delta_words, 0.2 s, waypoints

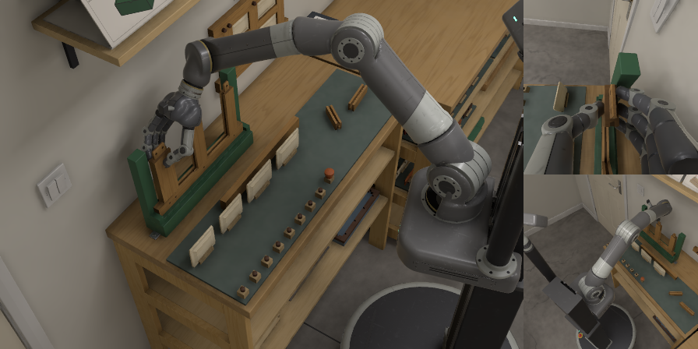R -317 1266 1202, -45 76 -47, -79 -8 61, 14, tips 0 -21 175, 30 16 179, 0 17 177, -30 17 178. Base. Camera 1505, -4 75 66, 100 5 0

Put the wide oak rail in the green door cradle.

R down 4 ccw 1 tipright 1 close 14t500520492i500487494m500490496r500489496 B500500499
